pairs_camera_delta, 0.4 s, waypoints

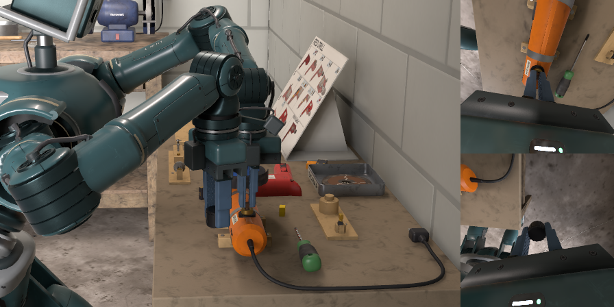R -19 90 1129, 0 96 28, 40 26 -88, 30. L 30 83 1383, -1 96 29, 100 -2 10, 6. Base. Camera 1367, 1 -96 -28

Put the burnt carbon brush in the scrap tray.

R: grip=-30 | L: position x=+2 y=-29 z=-3 grip=-6 | base forward=+0 left=+0 turn_left=+0.0
